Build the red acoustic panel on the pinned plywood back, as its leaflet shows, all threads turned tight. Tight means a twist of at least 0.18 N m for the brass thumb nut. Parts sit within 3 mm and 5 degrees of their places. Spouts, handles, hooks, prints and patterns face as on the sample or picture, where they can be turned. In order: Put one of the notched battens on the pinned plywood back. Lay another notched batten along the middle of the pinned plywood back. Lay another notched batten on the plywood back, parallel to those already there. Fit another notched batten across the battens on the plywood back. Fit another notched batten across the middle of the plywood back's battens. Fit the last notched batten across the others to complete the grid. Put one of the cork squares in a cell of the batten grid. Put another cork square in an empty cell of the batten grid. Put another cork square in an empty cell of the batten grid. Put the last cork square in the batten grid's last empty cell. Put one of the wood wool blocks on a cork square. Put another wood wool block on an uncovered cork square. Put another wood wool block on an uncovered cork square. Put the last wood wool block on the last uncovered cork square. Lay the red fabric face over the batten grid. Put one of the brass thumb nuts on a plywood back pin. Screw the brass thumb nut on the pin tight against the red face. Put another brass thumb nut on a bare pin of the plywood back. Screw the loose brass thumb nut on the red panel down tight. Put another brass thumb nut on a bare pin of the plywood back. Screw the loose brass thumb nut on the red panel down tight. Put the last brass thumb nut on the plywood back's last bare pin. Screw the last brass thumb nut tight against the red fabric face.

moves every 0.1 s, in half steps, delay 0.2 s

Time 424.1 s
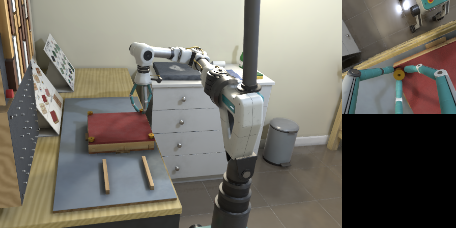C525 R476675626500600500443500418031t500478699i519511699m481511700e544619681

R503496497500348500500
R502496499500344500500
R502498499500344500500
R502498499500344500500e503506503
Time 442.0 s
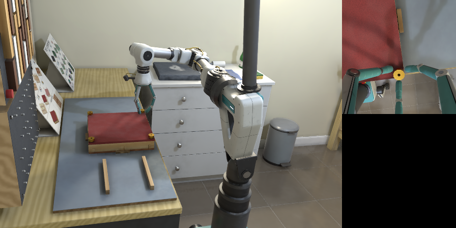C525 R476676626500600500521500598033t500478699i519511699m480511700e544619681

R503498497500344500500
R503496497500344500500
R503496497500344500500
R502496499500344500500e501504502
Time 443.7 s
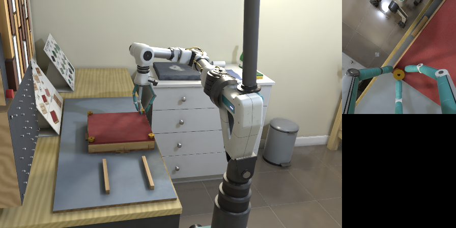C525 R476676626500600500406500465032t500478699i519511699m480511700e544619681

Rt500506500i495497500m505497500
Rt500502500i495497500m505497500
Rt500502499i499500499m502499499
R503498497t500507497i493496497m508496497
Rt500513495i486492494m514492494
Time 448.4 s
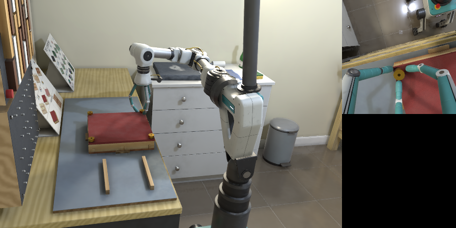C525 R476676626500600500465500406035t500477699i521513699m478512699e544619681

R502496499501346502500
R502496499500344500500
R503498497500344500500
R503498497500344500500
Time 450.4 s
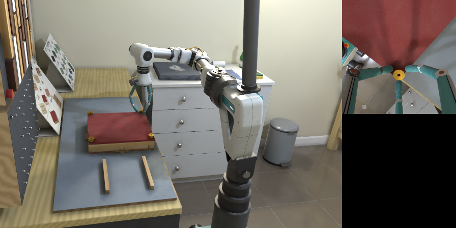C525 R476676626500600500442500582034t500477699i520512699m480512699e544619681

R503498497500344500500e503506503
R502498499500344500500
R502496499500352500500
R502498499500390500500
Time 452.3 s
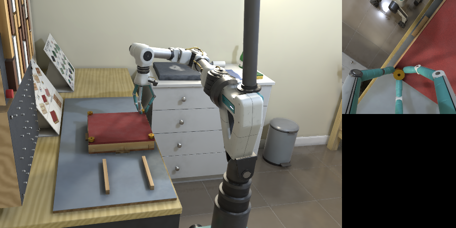C525 R476676626500600500406500465020t500483699i514508699m486508699e544620681

hold
R503496497500508500500i482490493m516491494
R503496497500544500500t500514496m517491494
R503496497500586500500i482489492m517490493
R503496497500620500500i481489492m518490493
R503496497500638500500e500504500
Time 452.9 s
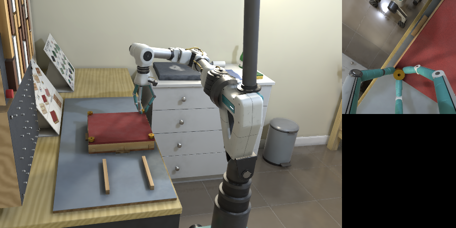C525 R476676626500600500403500475020t500484699i514508699m486508699e544620681

R502496499500644500500t500515495i480488491m519489492
R502496499501648502500
R502498499501648502500i479488491m520489492
R502496499500648500500t500516495
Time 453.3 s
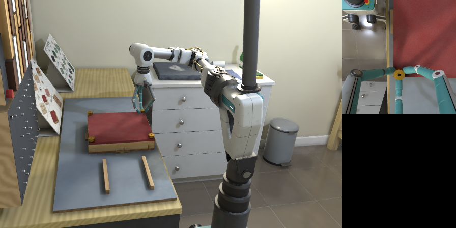C525 R476676626501600500410501544019t500484699i514508699m486508699e544620681

R502498499500648500500i478488490m521489491
R502496499500648500500t500517494i478487490e501504502
R502496499500650500500i477487490m522488491
R502496499500650500500t500518494i476486489m523487490
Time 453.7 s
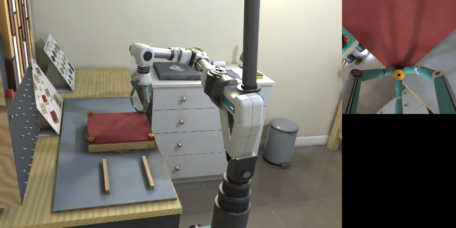C525 R476676626500600500467500595019t500484699i514508699m486508699e544619681

R502498499500648500500
R503498497500648500500m524488490
R503498497500648500500
R502496499500648500500e501506502
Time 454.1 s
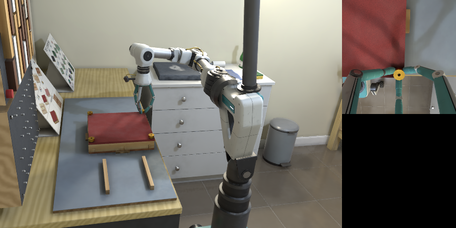C525 R476676626500600499544501590019t500484699i514508699m486507699e544619681

R502496499502648499500
R502496499502644499500
R504498499502616499500
R507498499501584502500
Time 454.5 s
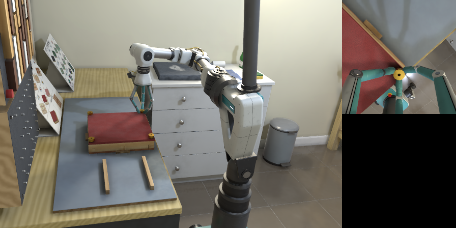C525 R476676626500600499595500533019t500484698i514508699m487508699e544620681

R509498498501558502500
R510498497500548500500
R510498497500556500500i474489489m522487490
R507498496500570500500
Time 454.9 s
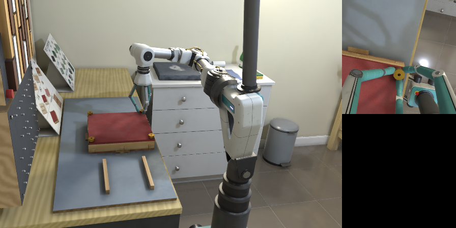C525 R477676625500600500599500486019t500484699i515507699m488508699e544620681

R507496496500582500500
R506496495500588500500
R505496493499590498500i473492489m520485490
R505496493499592498500
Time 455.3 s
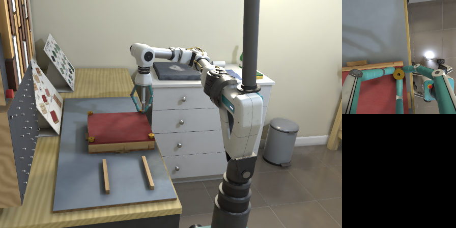C525 R477676626499600500588501452019t500483699i515505699m488509699e545619681

R502496493500592500500i472498490m517481490e496506501
R502496493500592500500
R501496492500592500500t500519493i471501490m515478491
R499496493500592500500
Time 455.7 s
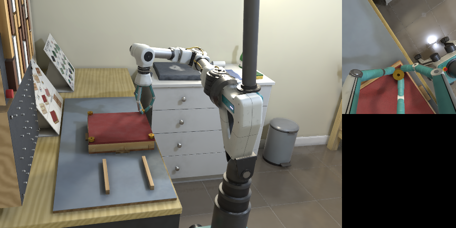C525 R477676625500600500555500417019t500483699i515501698m490511698e544619681

R499496493500592500500i470503490m514476490
R499496493500592500500i469505490m513475491
R499496493498592501500i468507490m512472490
R499496493498588501500t501519493m511471490
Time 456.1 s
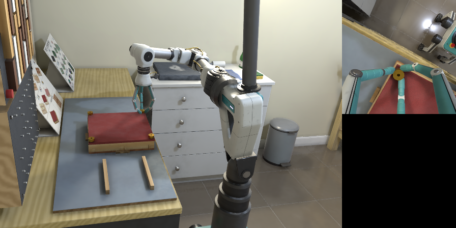C525 R477676626500600501510501401019t500483699i515500698m491512698e543619681

R499496493498566501500
Rt501520493i471508491m512470490
R496496498500518500500t501521493i492492496m511472490
Rt501522493i496482496m510474492
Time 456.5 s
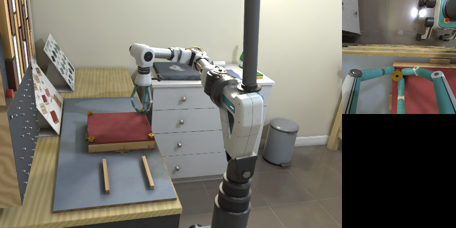C525 R477676625500600500469500405019t500481699i497514694m490510698e543619681

hold
hold
Rt501518495i494491497m511488495
Rt500506498i498496499m502494498
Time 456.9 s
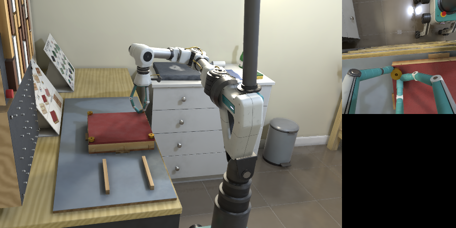C525 R476676624500600500465500407017t500479699i497510694m490508698e543619681

Rt500499500i500501500m499500500
Ri501500500m498500500
Rt500499500i502500500
Rt500498500i502500500m499501500
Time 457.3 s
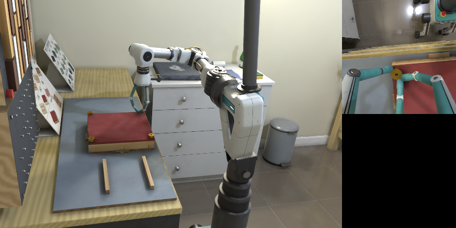C525 R476676625500600500464500407021t500478700i497512694m488509699e543619681

Rt500494500i509502501m494503500
Rt500495500i519504504m492503500
Rt500499500i522505504
Rt500503500i515499503
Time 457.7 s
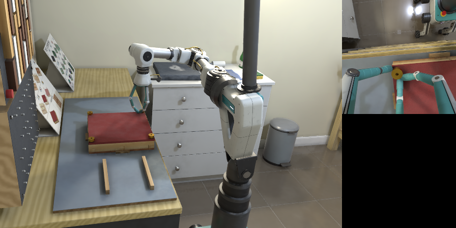C525 R476676625500600500464500407028t500473700i503514695m484511699e543619681

Ri506496502
Ri501496501
Rm499500501
hold
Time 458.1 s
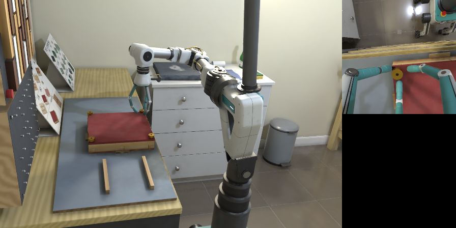C525 R476676625500600500464500407038t500475700i522514699m479513699e543619681

Ri500499500
hold
hold
Rm499499500
hold
R502500499
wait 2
R503500503
R502498506500494500500m499500500
R504498507500460500500
R504498505500420500500e507506502
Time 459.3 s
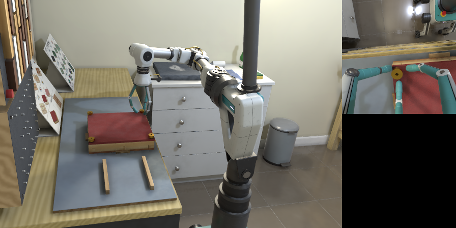C525 R476676625500600500465500406037t500475700i522513699m479512699e543619681

R503498500500388500500
R502498499500372500500
R502498499500366500500
R502498499500362500500
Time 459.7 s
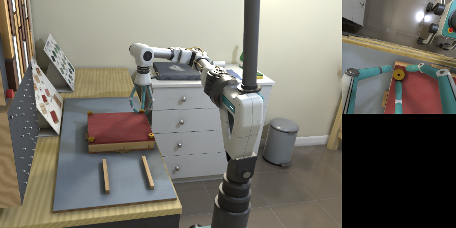C525 R476676626500600500512500401037t500475700i522512699m478512699e544619681

R503498497500362500500m501501500
R503498497501368502500e504504502
R503498497501402502500
Rm500501501
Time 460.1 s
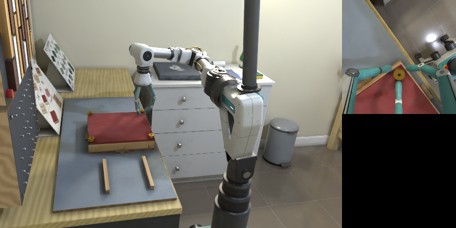C525 R476676626500600500575500433037t500475700i522512699m478512699e544619681

R502498499500474500500
Rt500503500i498499500m502500500
Rt500505500i496498500m505498500
Rt500505500i496498500
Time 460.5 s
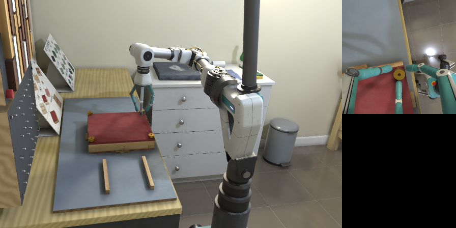C525 R476676626500600500589500454036t500476700i521512699m478512700e544620681

Rt500501500i496498500m504498500
Ri496498500m504498500
Ri496498500m504498500
Ri500500499m504498500
